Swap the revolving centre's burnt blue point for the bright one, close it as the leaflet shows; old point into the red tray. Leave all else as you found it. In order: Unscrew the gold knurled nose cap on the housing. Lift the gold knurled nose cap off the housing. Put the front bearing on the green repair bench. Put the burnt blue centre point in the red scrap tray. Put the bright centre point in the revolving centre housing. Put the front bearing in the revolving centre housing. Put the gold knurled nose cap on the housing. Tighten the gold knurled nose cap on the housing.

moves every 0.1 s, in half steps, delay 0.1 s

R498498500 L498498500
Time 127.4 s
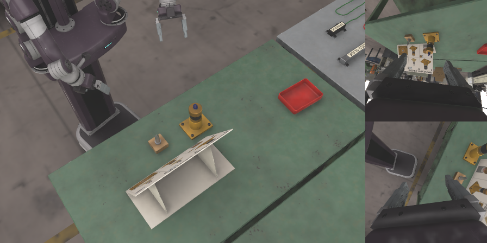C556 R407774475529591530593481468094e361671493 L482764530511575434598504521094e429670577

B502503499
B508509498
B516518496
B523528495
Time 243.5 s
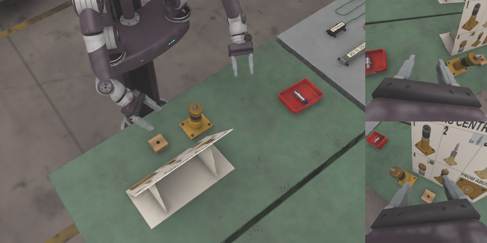C556 R467777439569569481474499403080e419682492 L554786498512564424401500484056e517690563

hold
R501498504
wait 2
R499500502502502500500
hold
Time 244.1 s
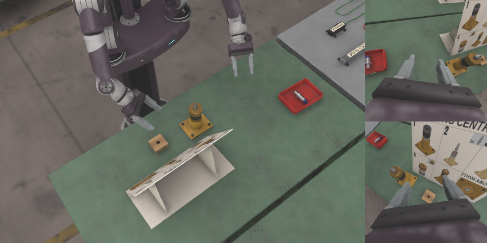C556 R467777440569569481474499403080e419682492 L554786498512564424401500484056e517690563

R499498502500500500500
hold
hold
hold
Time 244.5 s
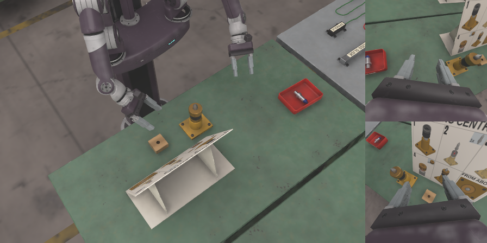C556 R467777440569569481473500404080e419682492 L554786498512564424401500484056e517690563

hold
hold
hold
hold
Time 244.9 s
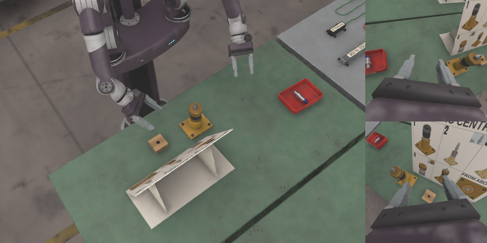C556 R467777440569569481473500404080e419682492 L554786498512564424401500484056e517690563

hold
hold
hold
hold
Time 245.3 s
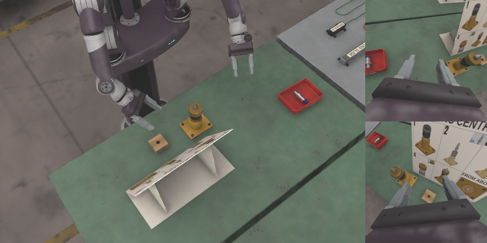C556 R467777440569569481473500404080e419682492 L554786498512564424401500484056e517690563

done
